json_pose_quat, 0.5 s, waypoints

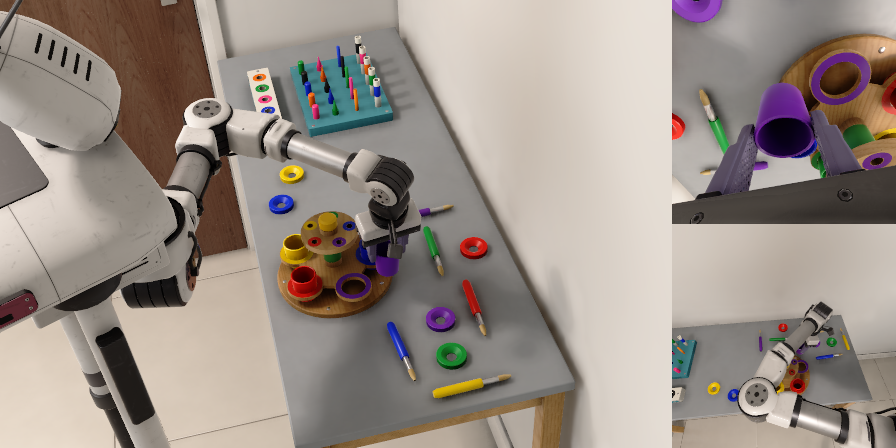R 675 11 120, 8 25 -97, -96 27 -1, 49. Base. Camera -9 -1046 1334, 36 65 -67, 83 -55 -10
{"arm": {"position": [0.675, 0.011, 0.120], "rotation": [0.108, -0.600, 0.789, 0.076], "gripper": 0.049}, "base": [0.000, 0.000, 0.000]}

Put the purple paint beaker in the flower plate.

{"arm": {"position": [0.610, 0.039, 0.103], "rotation": [0.096, -0.657, 0.744, 0.082], "gripper": 0.040}}
